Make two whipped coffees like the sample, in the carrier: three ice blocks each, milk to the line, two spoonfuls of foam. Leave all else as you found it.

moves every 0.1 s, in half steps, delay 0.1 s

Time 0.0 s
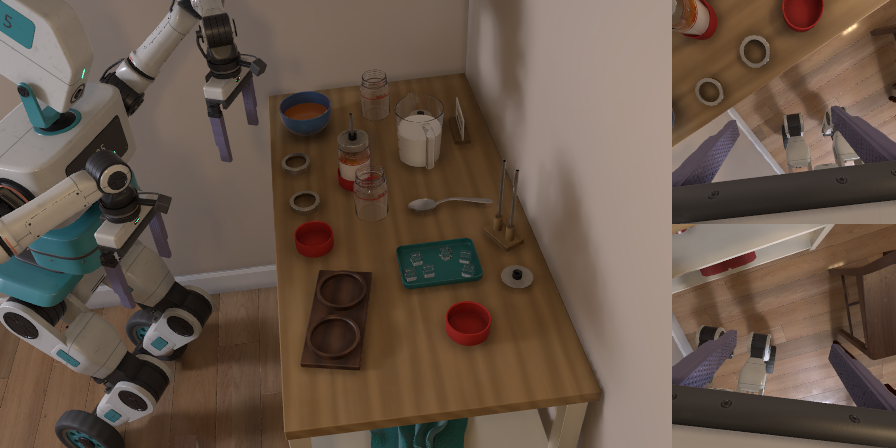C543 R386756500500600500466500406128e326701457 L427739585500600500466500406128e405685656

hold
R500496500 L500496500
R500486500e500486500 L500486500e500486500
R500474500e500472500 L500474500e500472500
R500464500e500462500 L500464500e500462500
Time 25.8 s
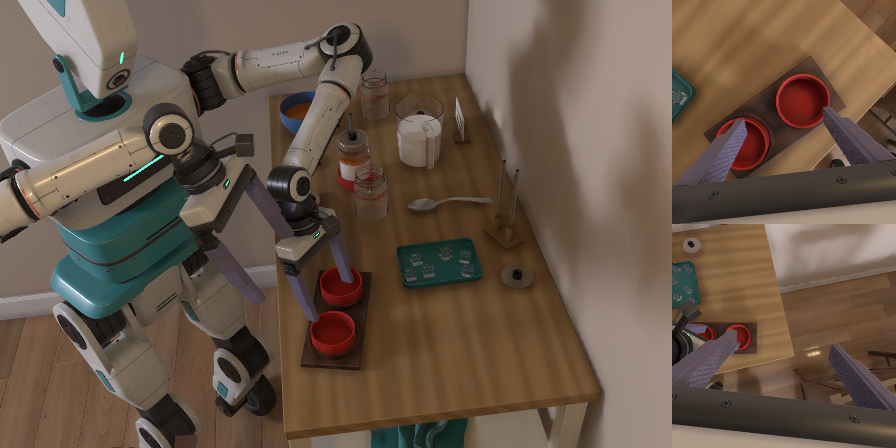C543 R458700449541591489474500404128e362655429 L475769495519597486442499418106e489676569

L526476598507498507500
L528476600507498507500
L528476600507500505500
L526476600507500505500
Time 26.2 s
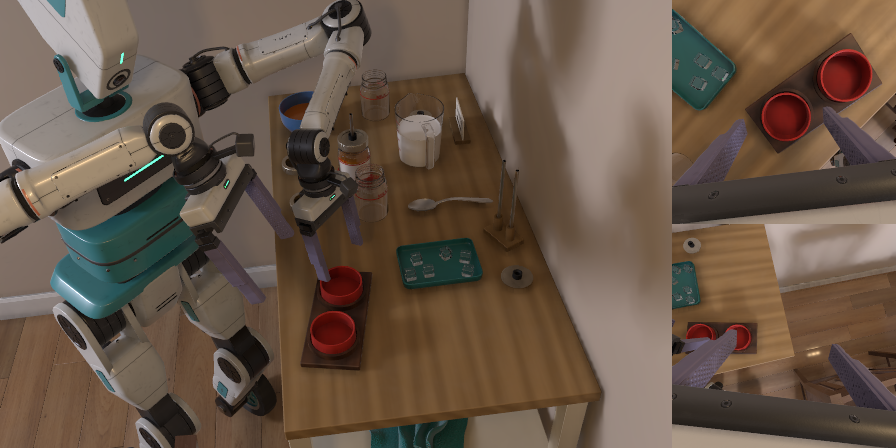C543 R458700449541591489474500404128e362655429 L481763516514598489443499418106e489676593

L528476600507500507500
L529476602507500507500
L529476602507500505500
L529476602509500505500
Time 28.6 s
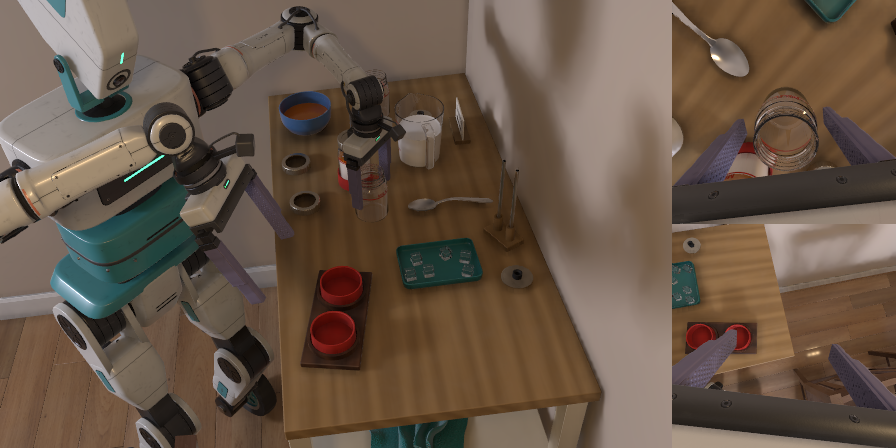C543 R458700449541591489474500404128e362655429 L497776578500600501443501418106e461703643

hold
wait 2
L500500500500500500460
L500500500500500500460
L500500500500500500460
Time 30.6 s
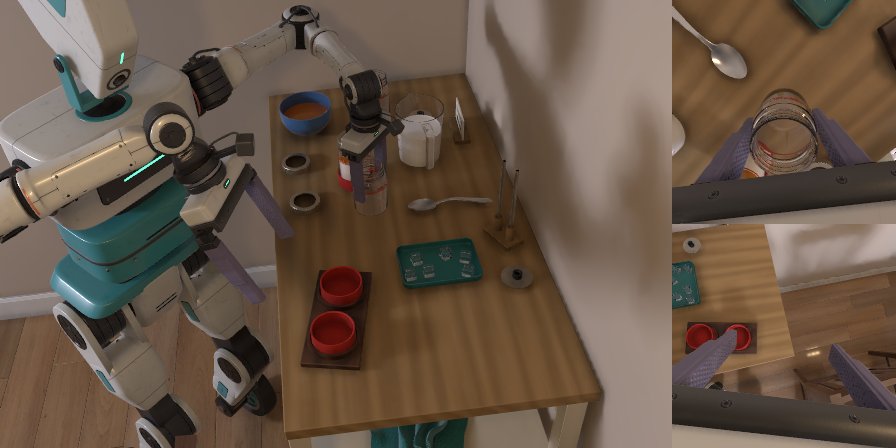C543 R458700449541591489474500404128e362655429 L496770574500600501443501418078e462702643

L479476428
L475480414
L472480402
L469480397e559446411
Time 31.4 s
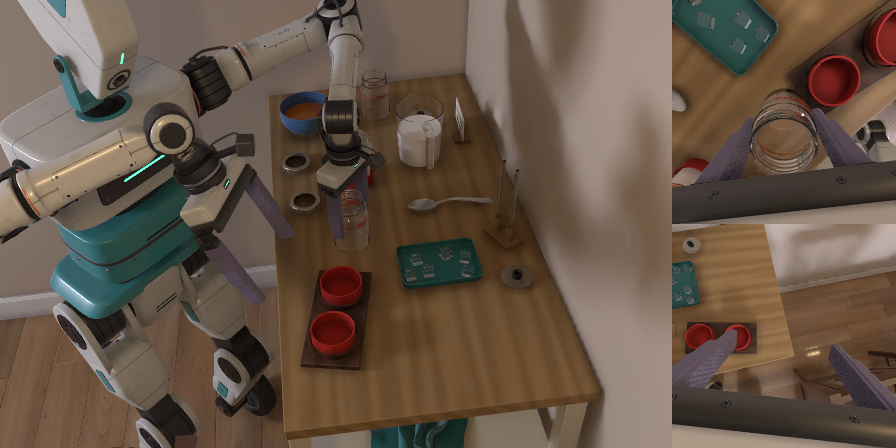C543 R458700449541591489474500404128e362654429 L484760531500600501443501418078e488680604

L472490402498502500500
L478494424
L487496449
L496496476e500492476
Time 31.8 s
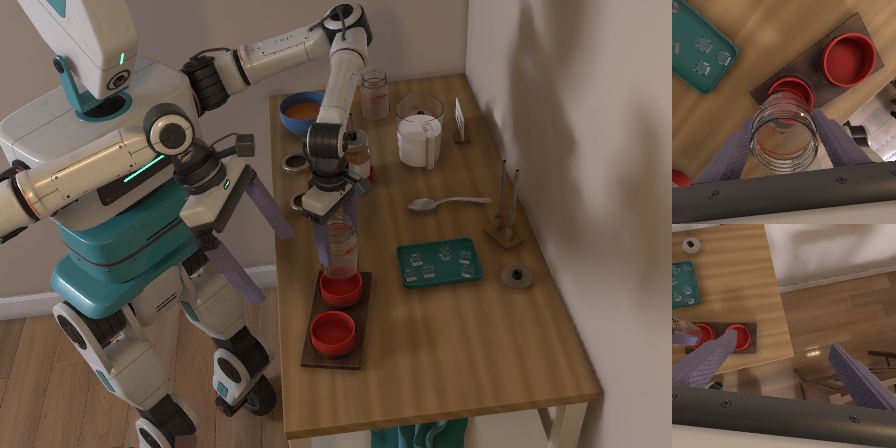C543 R458700449541591489473500404128e362654429 L479759515500600501442501418078e490677589

Le497492494
L500498500
hold
L500502500
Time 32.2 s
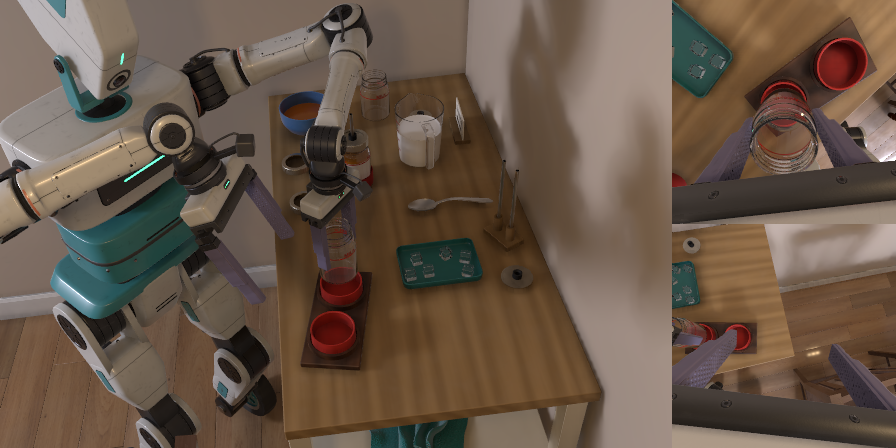C543 R458700449541591489474500404128e362655429 L478759513500600501442501418078e490676586

L502516502
L502534504
L502544502
L500546500
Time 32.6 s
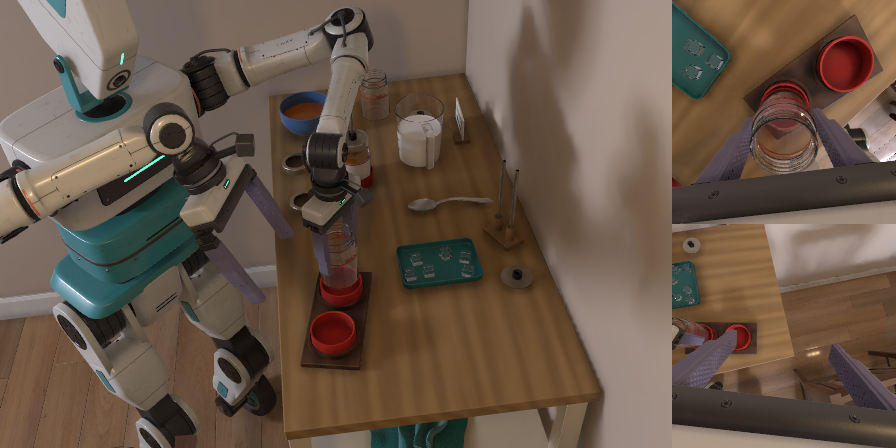C543 R458700449541591489474500404128e362655429 L479764514500600501443501418078e491678585

L500540500
L500532500
L500516500
hold
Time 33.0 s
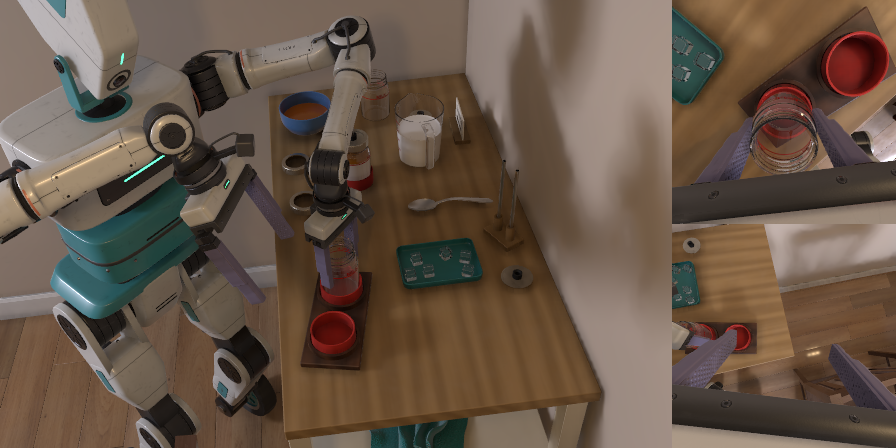C543 R458700449541591489474500404128e362655429 L479772514500600501442501418078e492682584

L500498500
hold
L500500500500498500522
hold
hold
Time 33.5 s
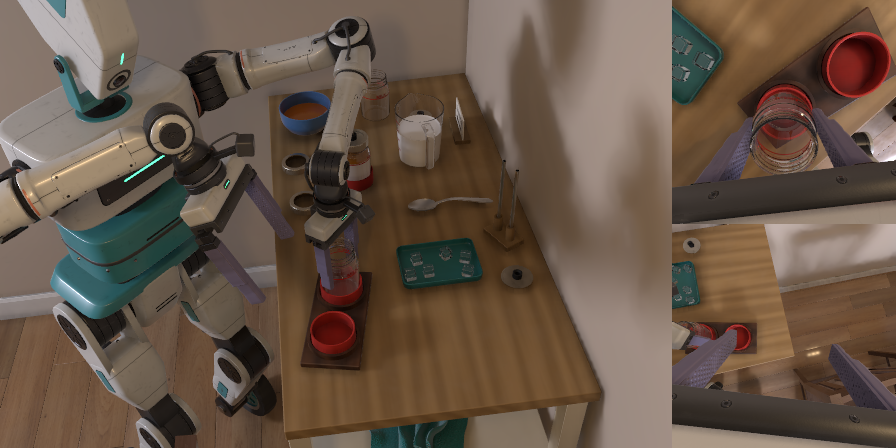C543 R458700449541591489474500404128e362655429 L479773514500600501443501418078e492682584

hold
hold
hold
hold
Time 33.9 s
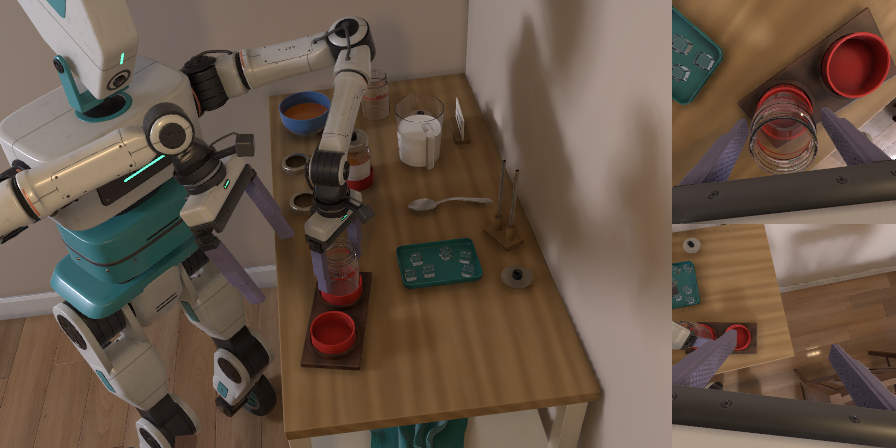C543 R458700449541591489474500404128e362655429 L479773514500600501443501418100e492682584

hold
L500482500
L500460500e494476505
L500432500
L498412502
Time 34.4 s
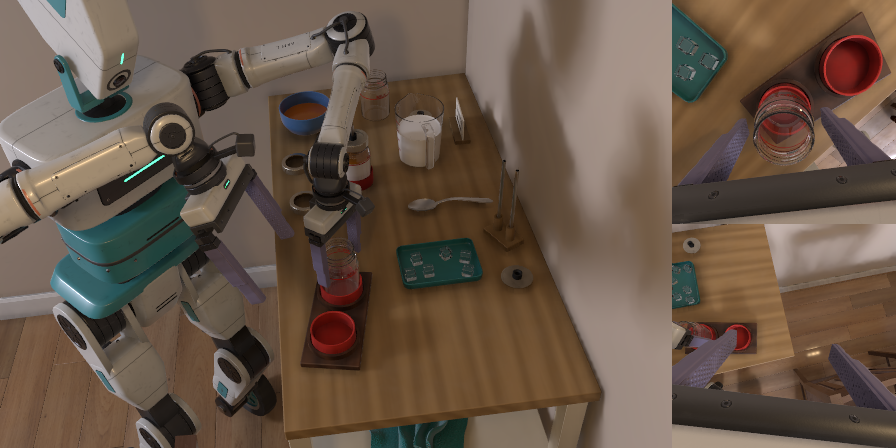C543 R458700449541591489474500404128e362655429 L479766514500600500443501418100e491680584

L501414510500496500500
L504430524500492500500
L506452544500484498500
L510472561500476496500
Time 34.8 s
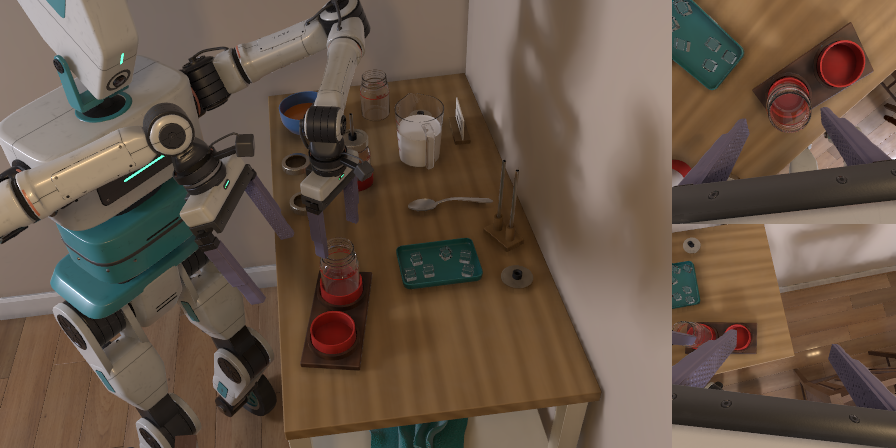C543 R458700449541591489474500404128e362655429 L479749517501600500447500415100e489674590

L514482575500472496500e482504582
L517484585500468496500
L517484589500466496500
L517484591500466496500
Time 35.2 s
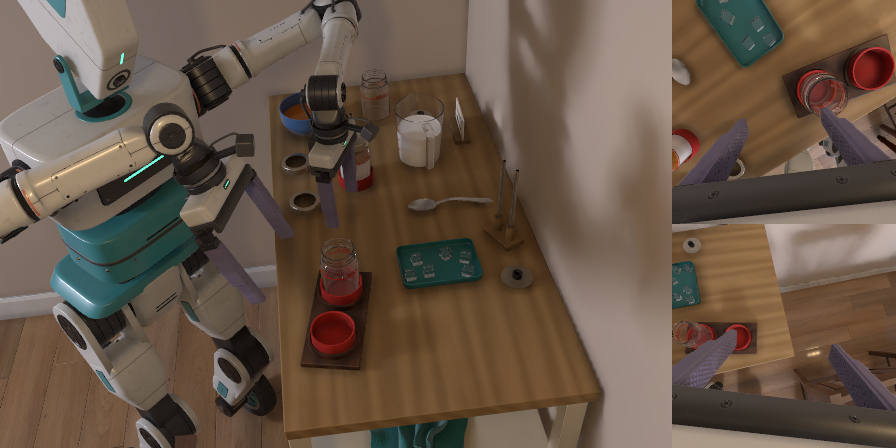C543 R458700449541591489474500404128e362655429 L483745535505600499468501405100e485675608

L518484593500464496500
L518484593499464494500
L516484593501464494500
L518486595504464496500
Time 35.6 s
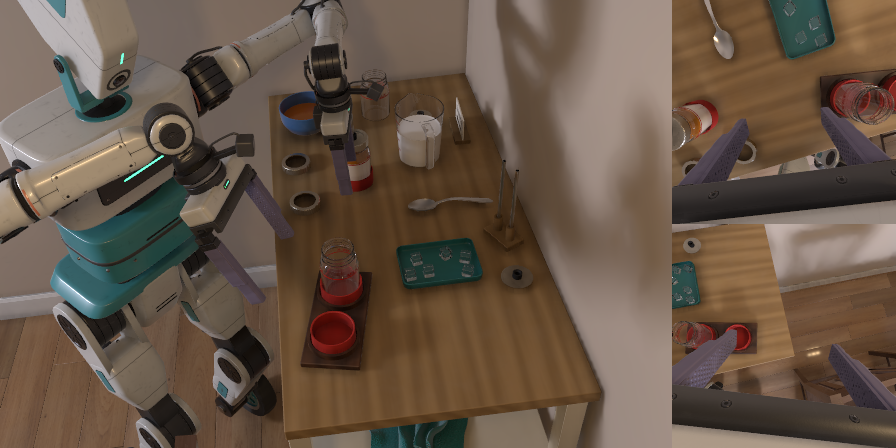C543 R458700449541591489474500404128e362655429 L486741555508600499494499400100e477686627

L518488595504466496500
L517488591504466496500
L514490575502472496500
L512494559502478496500
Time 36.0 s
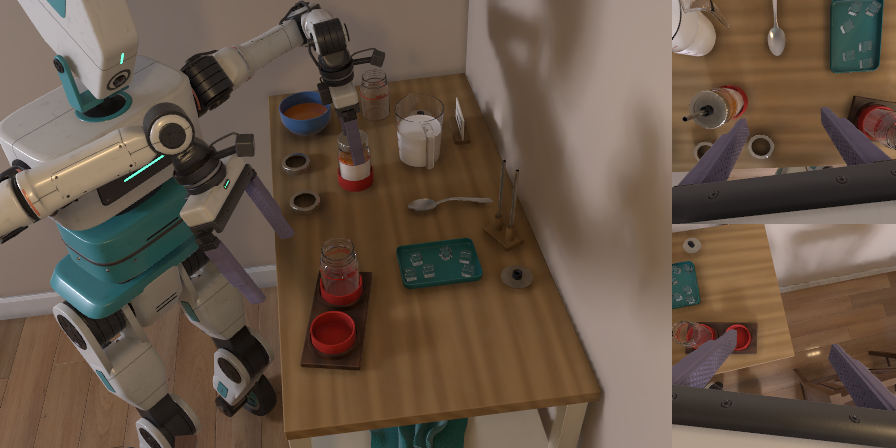C543 R458700449541591489474500404128e362655429 L490738575511599502520500402100e466699640

L509494549504482498500e472510523
L509494551504480498500e466492526
L513492571504474496500e449492535
L517490589503468494500e437490537
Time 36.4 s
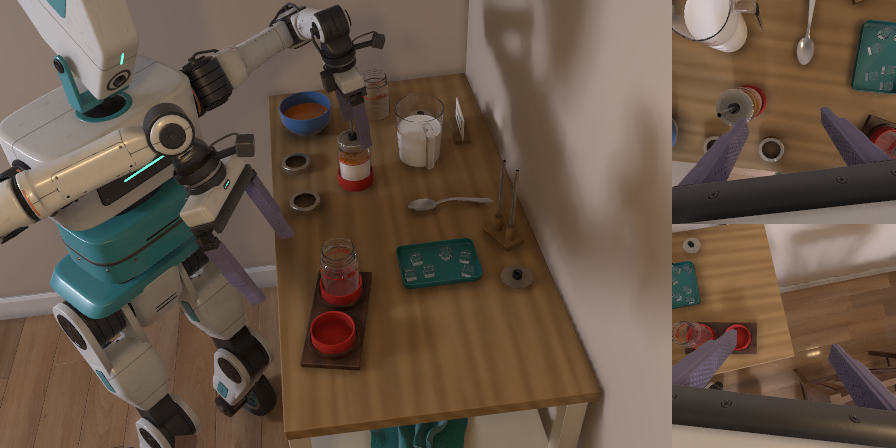C543 R458700449541591489474500404128e362655429 L492737587513599505536500407100e459703645

L516494595504466496500e431488537
L516502593504464496500e429478533
L516508593504464496500e429472529
L516512595504466496500e426462522
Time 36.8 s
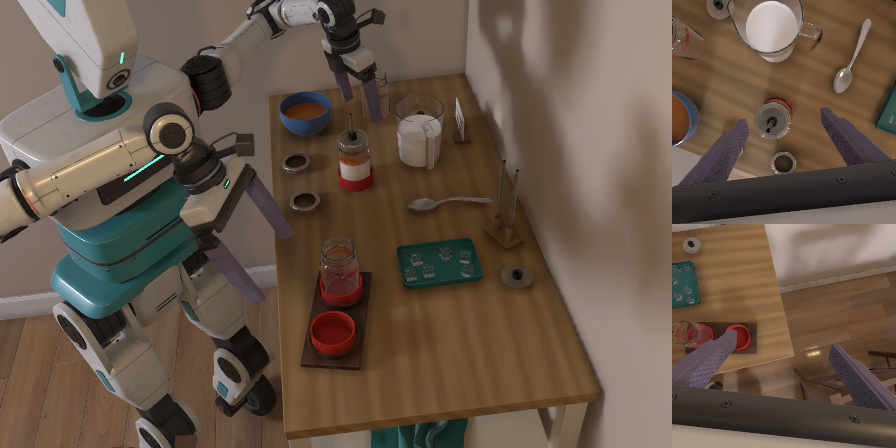C543 R458700449541591489474500404128e362654429 L495737608514598511559500420100e444700653

L516516595506466495500e431450517
L514516595506464495500e441440508
L514516595506464495500e454450503
L514518595506466495500e468474501
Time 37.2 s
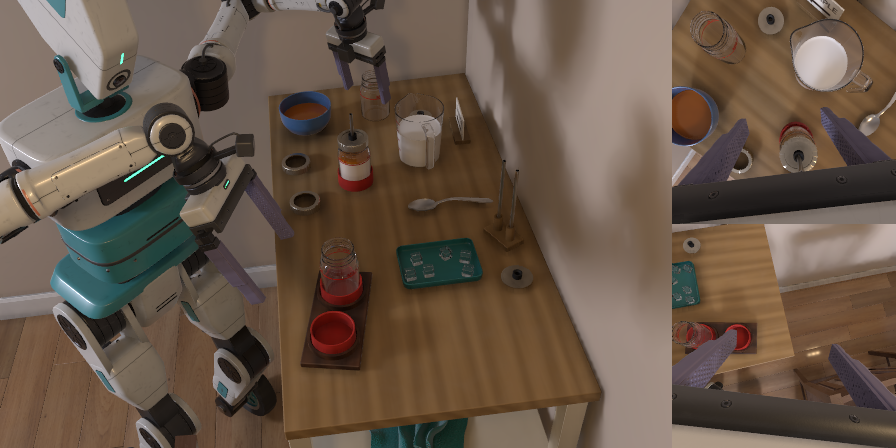C543 R458700449541591489474500404128e362655429 L498740629513598518579501438100e429689657

L514520595506466495500e480496502
L514520595506464495500
L514518593506464497500
L514518593506466497500
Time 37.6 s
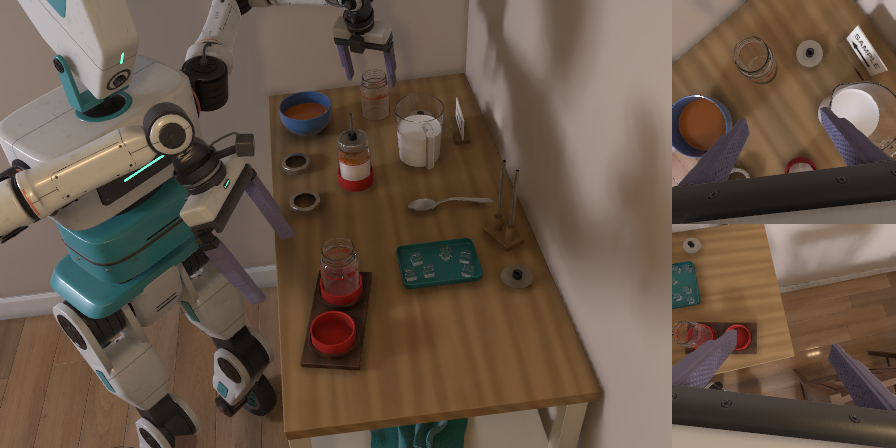C543 R458700449541591489474500404128e362655429 L502744650510596525593500462100e424686657

L513518591506466497500
L511516587506468497500e516504498
L509512565504476500500e516506498
L506508540504484500500e512504499
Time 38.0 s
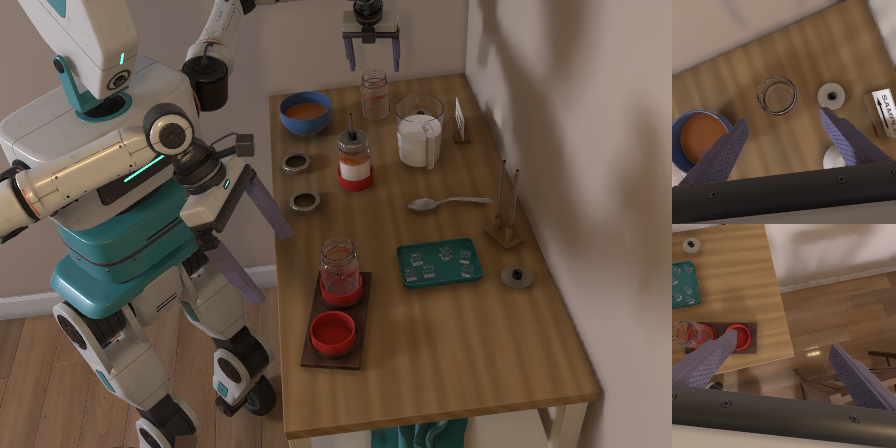C543 R458700449541591489474500404128e362655429 L504748670504595530599500486100e426685657

L504504518
hold
hold
L500502500500500500506
L498512502
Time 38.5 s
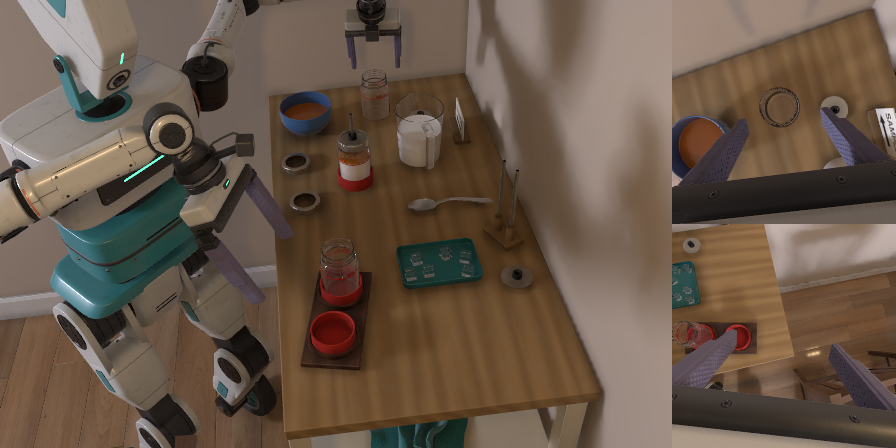C543 R458700449541591489474500404128e362655429 L505749674503595531600500491100e428686657

L494526505
L491546511500500498500
L492562517
L496564519e498514502
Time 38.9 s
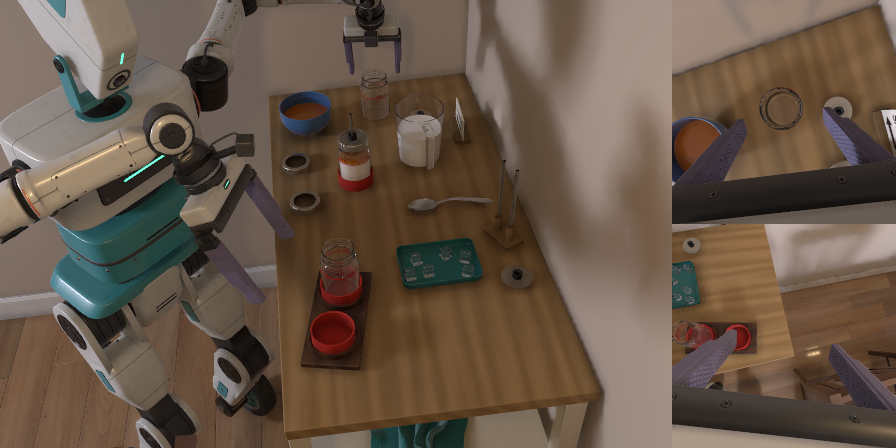C543 R458700449541591489474500404128e362655429 L504755675503595531600500491106e427687657

L500560520e506518501
L502558520e510520501
L502556518
L501546514
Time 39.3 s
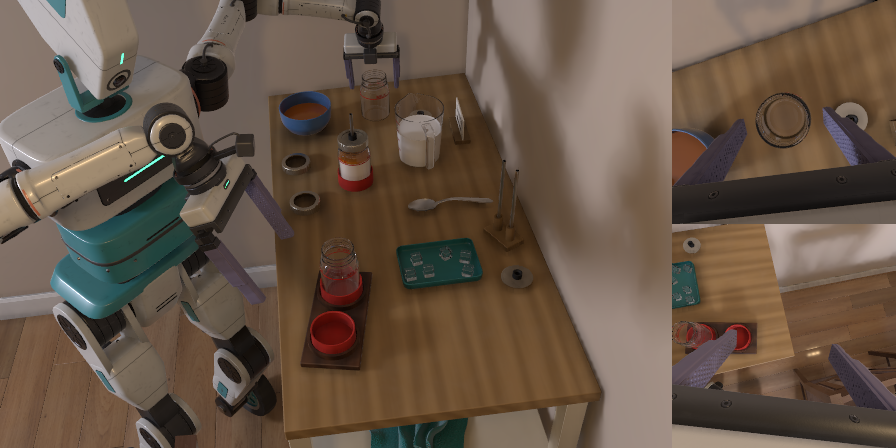C543 R458700449541591489474500404128e362655429 L503769679503595531600500491106e428690657

L501532510
L500516504
hold
hold
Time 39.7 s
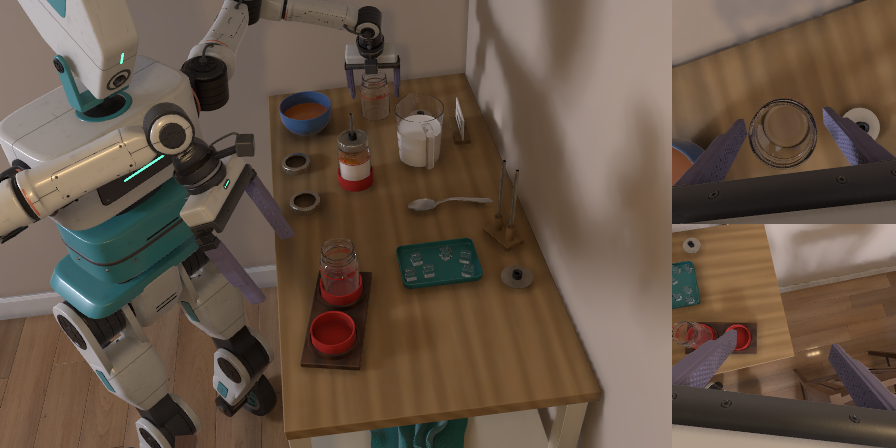C543 R458700449541591489474500404128e362655429 L503776682503595531600500491106e429692657

L500498500500500500460
L502500500500500500460
L500500500500500500460
L500500500
L500500500500500500460
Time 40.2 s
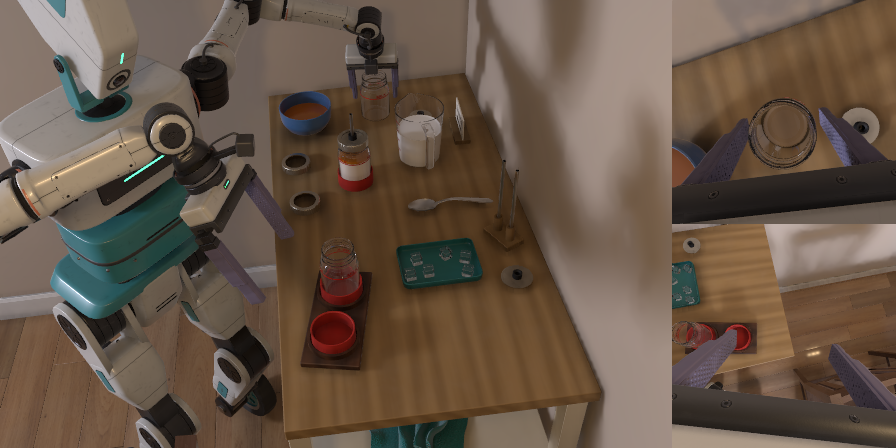C543 R458700449541591489474500404128e362655429 L503776682503595531600500491085e429692657

L500500500500500500460
L500500500500500500490
L500500500500500500490
L500500500500500500490
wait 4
L500482500
L500460496
L498440478500508502500e484490502
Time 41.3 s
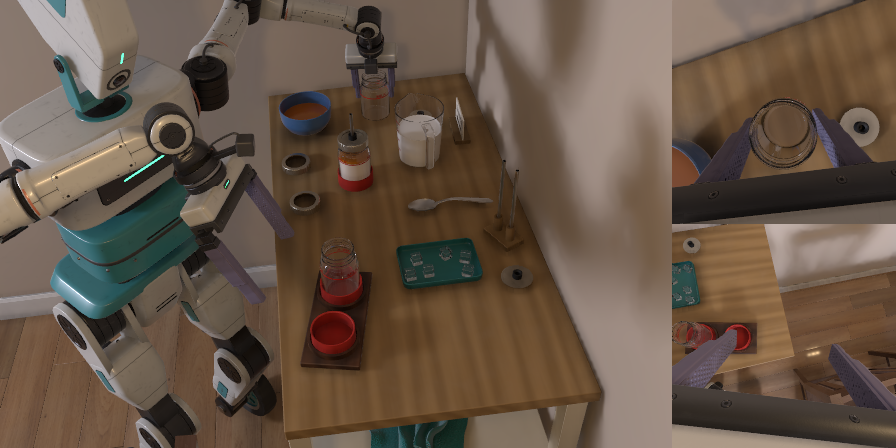C543 R458700449541591489474500404128e362655429 L504775682503595531600500491079e429691657

L496426458500518502500
L494424440500526500500
L491430429500530500500
L490432423500532500500
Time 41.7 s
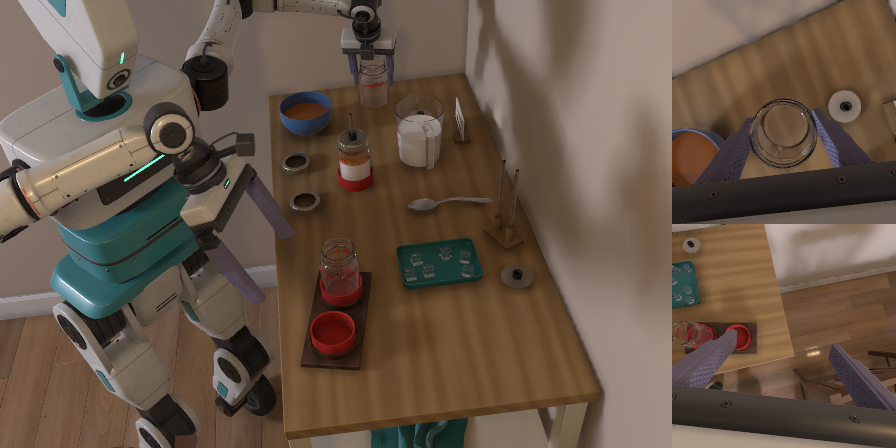C543 R458700449541591489474500404128e362654429 L503760673506595530598500479079e424687657

L492430420498534500500e480492500
L492430418498534500500e490496499
L492430418498532500500e496494498
L490430419500532500500e502492498
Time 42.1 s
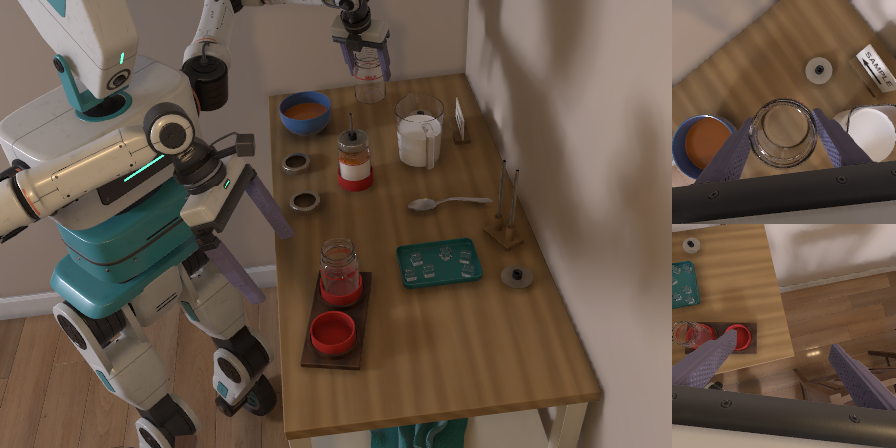C543 R458700449541591489474500404128e362655429 L501745656514595528589500455079e419685657

L489430417500534500500e510496499
L491432416498536500500
L491434416498534500500e519480494
L491444414500534502500e519466492
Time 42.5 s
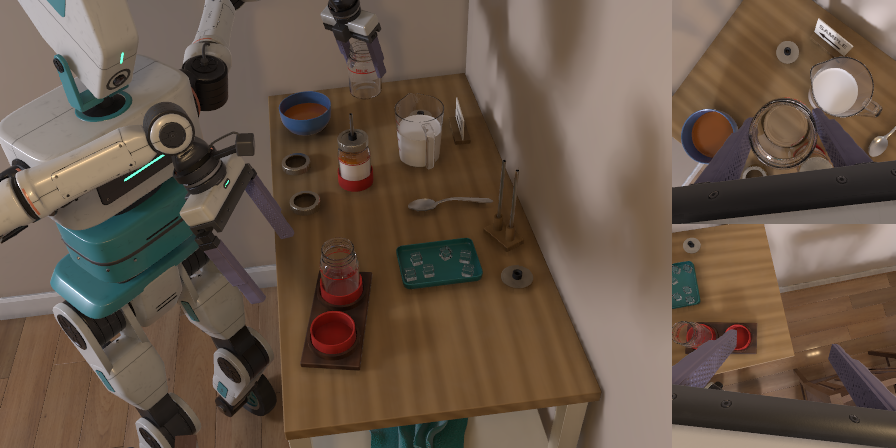C543 R458700449541591489474500404128e362654429 L499729638521595523575500434079e420683657

L491456410500536500500e515458488
L491474410498538500500e519472490
L491490408498536500500
L491502408498536500500
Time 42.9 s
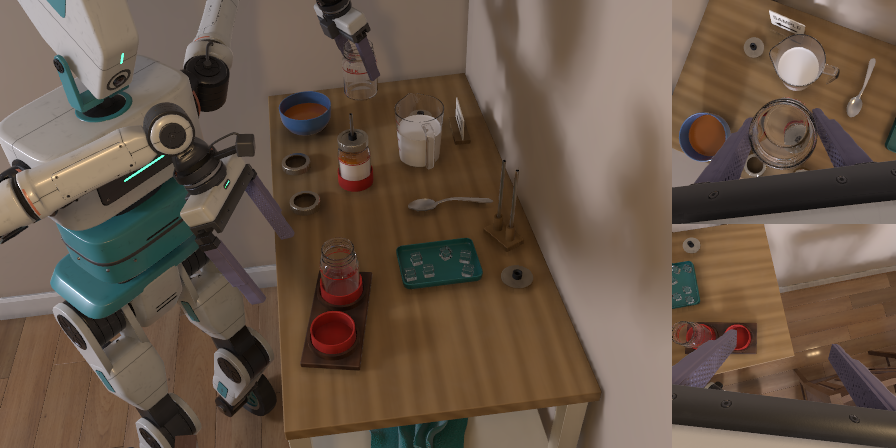C543 R458700449541591489474500404128e362655429 L496720619526595517554501416079e424676655

L489508411498536500500
L489508411498536500500
L489510411498536500500
L489510411498536500500
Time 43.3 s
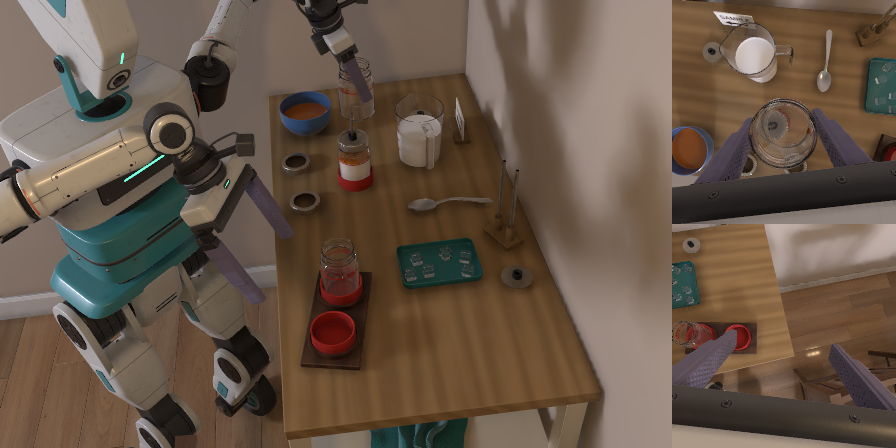C543 R458700449541591489474500404128e362655429 L494721599530595509529500404079e434677653

L489510413498536500500
L487510413500536502500e593538466
L487510411500536500500e606554453
L489510411498536500500e608568439
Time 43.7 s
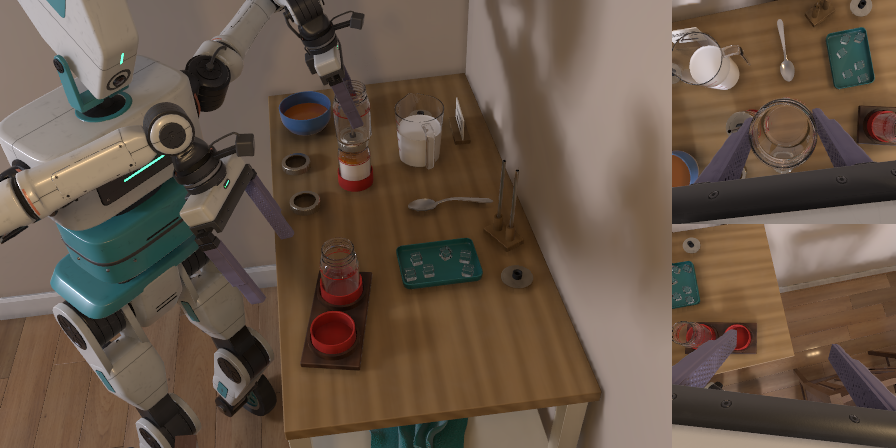C543 R458700449541590489474500404128e362655429 L491724580531595501502500400079e452683648

L487508411498536500500e612584416
Re500500500 L487510411500536500500e599574405
L487510411500536500500e575542410
L485508411500536500500e556518422
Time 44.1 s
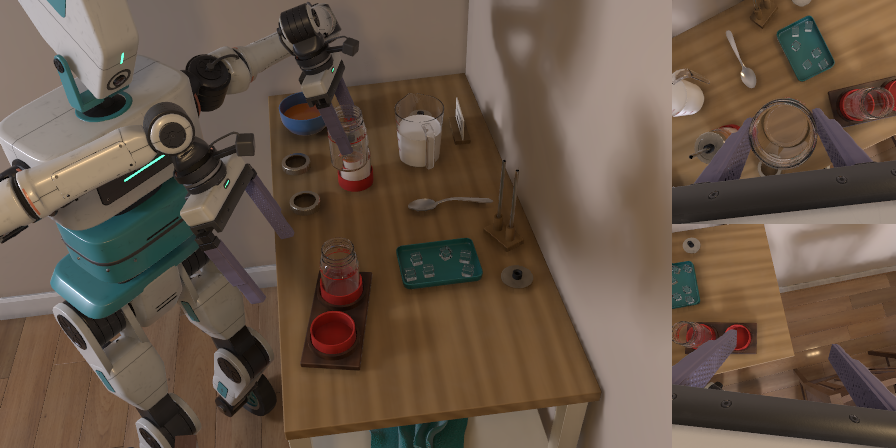C543 R458700449541591489474500404128e362654429 L488726560530595492474500403079e475699631

L485508411498536500500e541502431
L485508411498536500500e534494438
L485510413498536500500e527484445
L485510413498536500500e523476449
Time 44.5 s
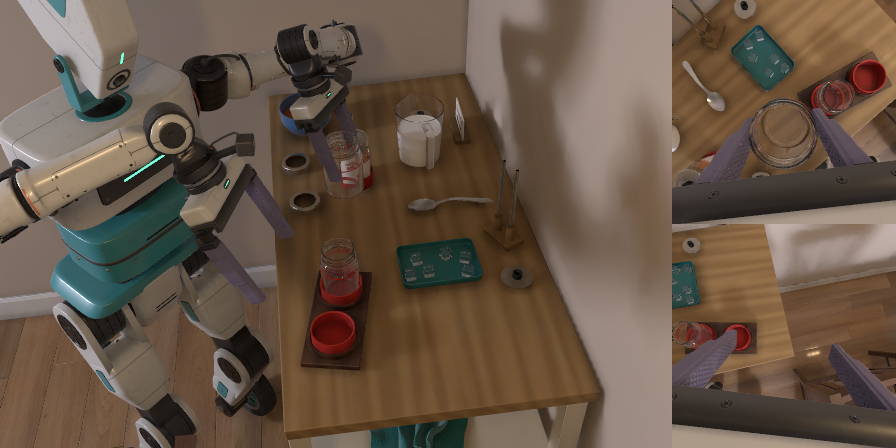C543 R458700449541591489474500404128e362654429 L485728540526595484449500414079e486701614

L485508413498536500500e523482447
L485508413498536500500e520496438
L485508413498536500500e517504430
L483510413498536500500
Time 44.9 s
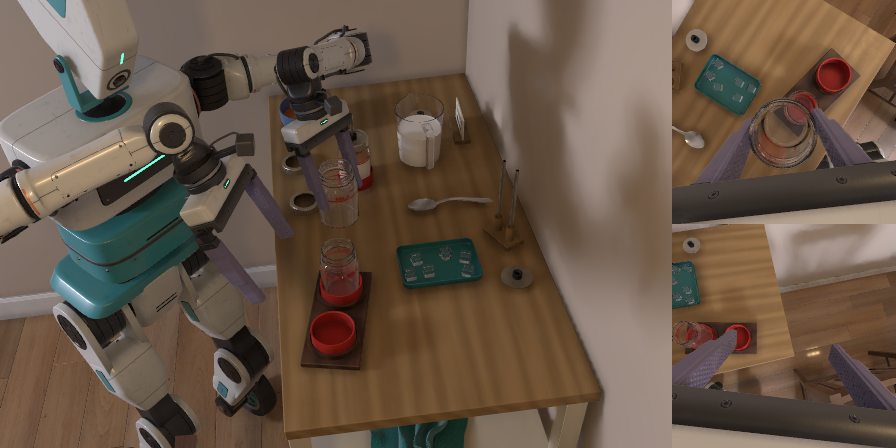C543 R458700449541591489474500404128e362654429 L482731521521595477427500432079e491698601

L485510415498536500500
L485512415498536500500
L483518415498534500500
L483538417500532498500
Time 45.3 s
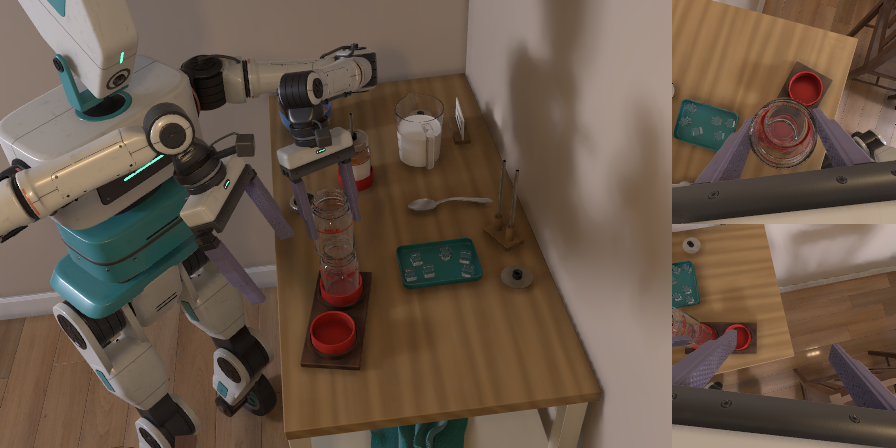C543 R458700449541591489474500404128e362654429 L479734502513595472411499455079e493700585

L486558425500532498500
L490576441498526500500
L492584457498518500500
L495570472498512500500
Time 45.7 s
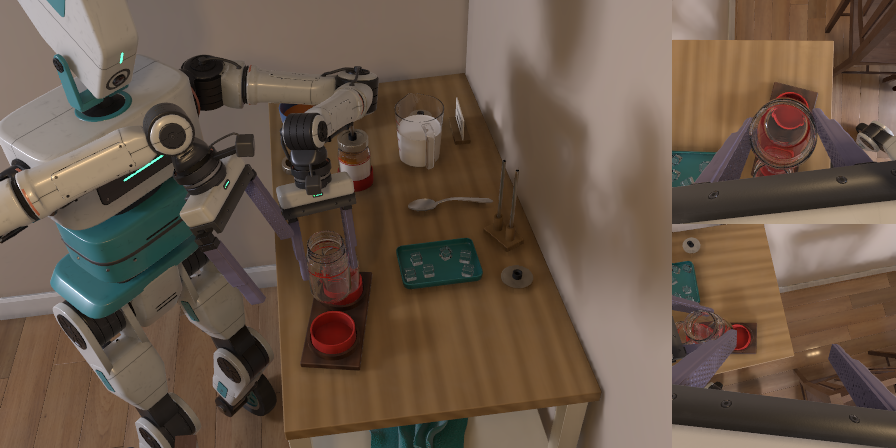C543 R458700449541591489474500404128e362654429 L476746485507595470403500477079e492706573

L496546484498508500500
L499522494
hold
hold
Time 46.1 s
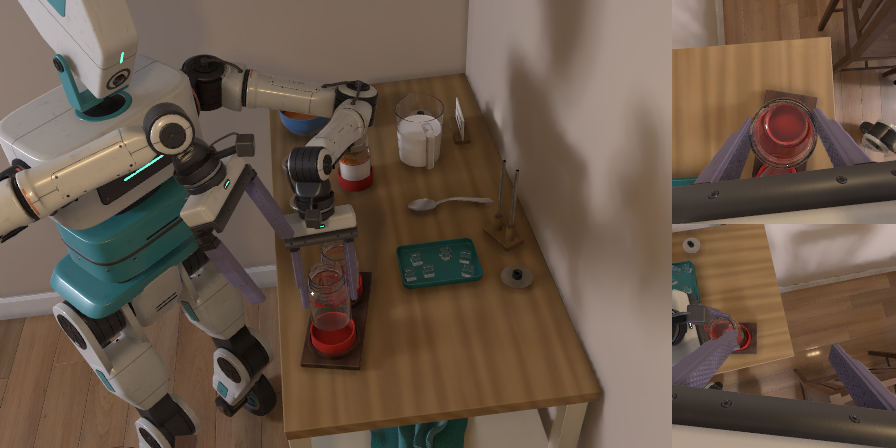C543 R458700449541591489474500404128e362654429 L475757481505595469401500483079e491711572

hold
L498516502
L496536502502498500500
L498546500
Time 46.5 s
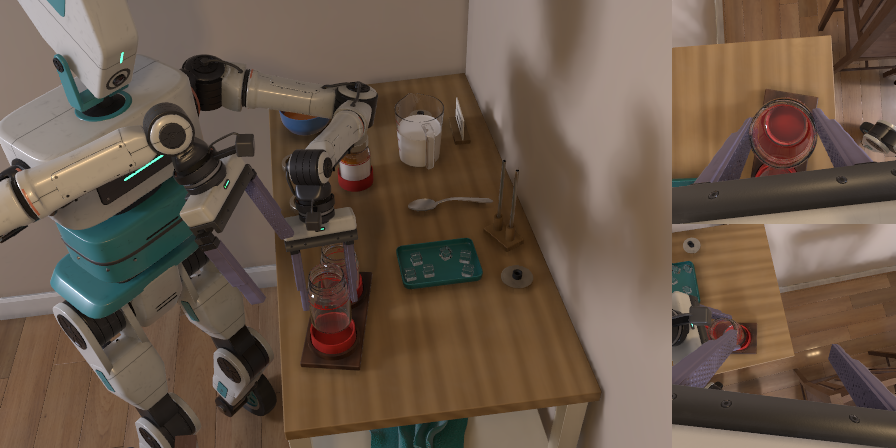C543 R458700449541591489474500404128e362654429 L475760481505595469402499483079e491712572

L498548500
L500542500
L500532502
L500516500
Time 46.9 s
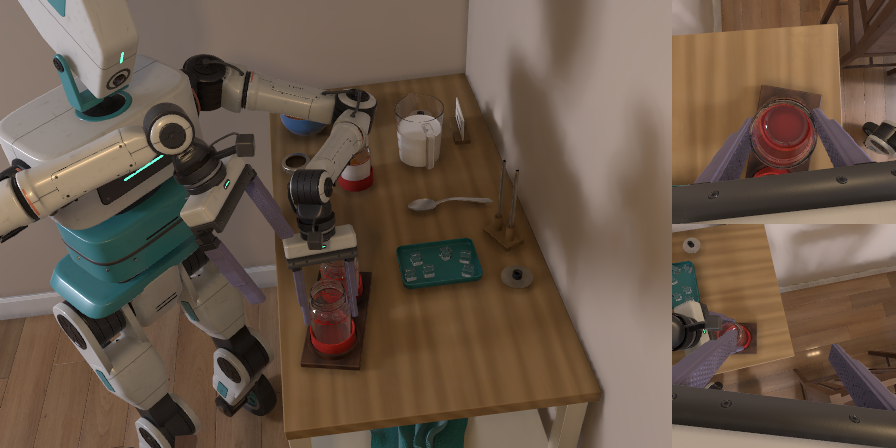C543 R458700449541591489474500404128e362654429 L475770481505595470402500482079e490716573

hold
hold
hold
L500498500500500500521
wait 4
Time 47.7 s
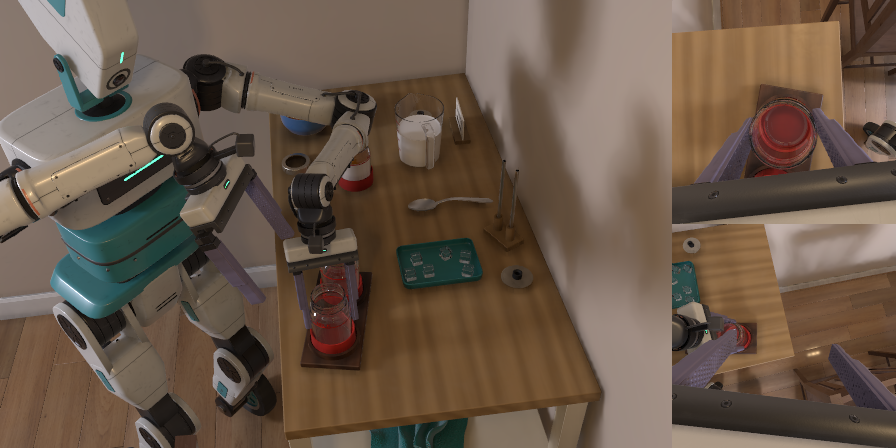C543 R458700449541591489474500404128e362654429 L475772481505595470402500482079e490717573

hold
hold
hold
L499490506
L499474510
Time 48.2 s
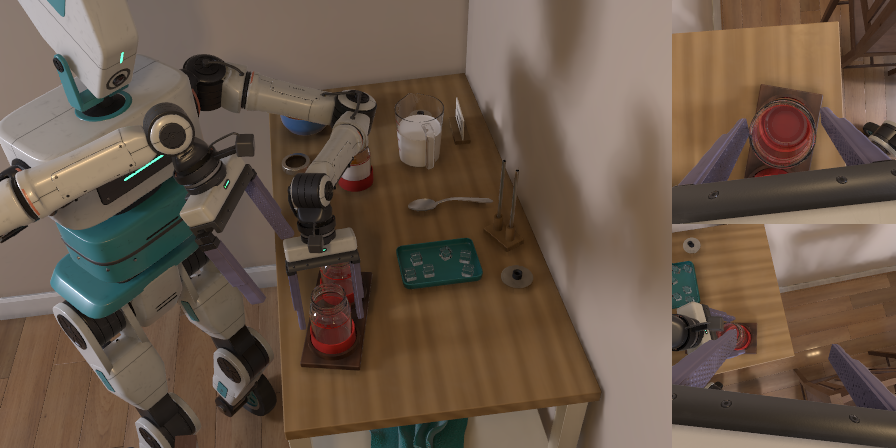C543 R458700449541591489474500404128e362654429 L474771481505595470402500482100e490717573

L498450516
L496430522
L496422524
L496426522
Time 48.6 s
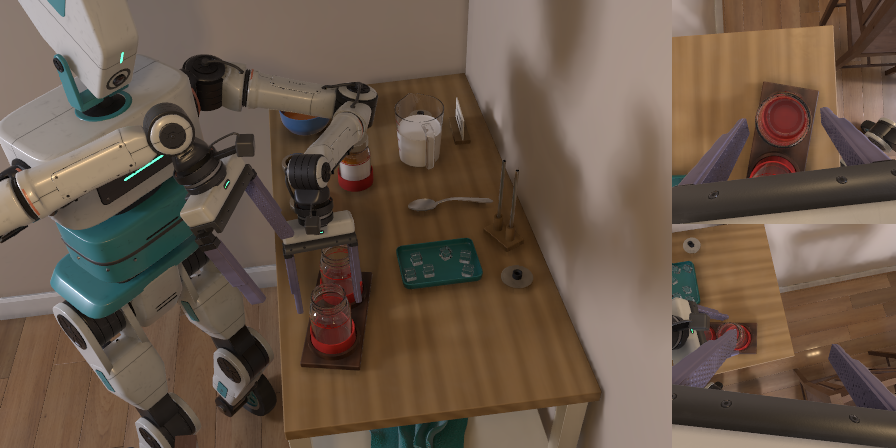C543 R458700449541591489474500404128e362654429 L474761484505595469402500482100e491713575

L496444517
L497464512
L501484506
hold
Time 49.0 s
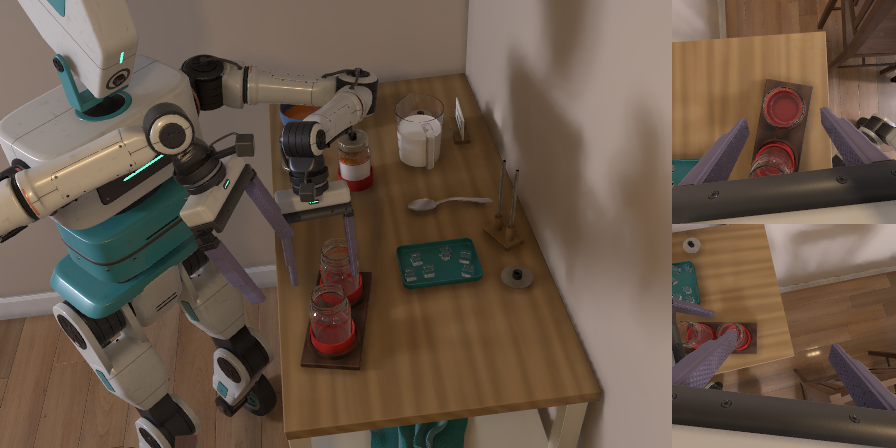C543 R458700449541591489474500404128e362654429 L473748488505595470402500482100e493707577

hold
hold
L505502506500496502460
L513502511502488502460
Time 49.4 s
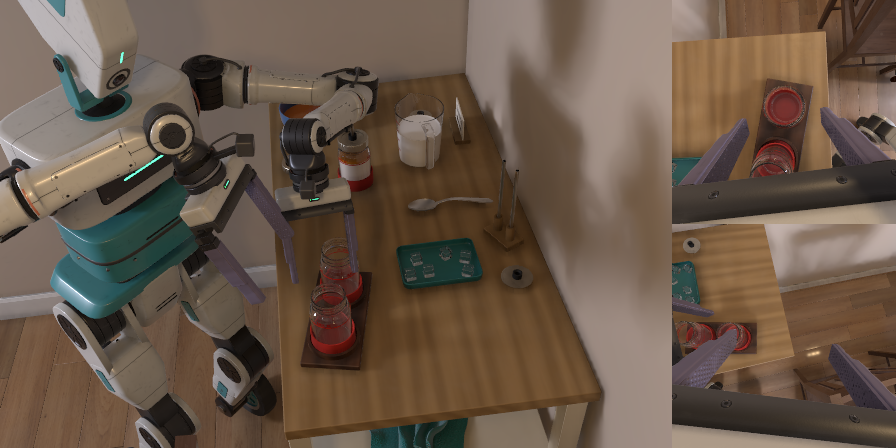C543 R458700449541591489474500404128e362654429 L473748489505595470402500482100e493707577

L524502518504478502460
L533504525506472501460
L537506530508468501460
L537506530508466503469
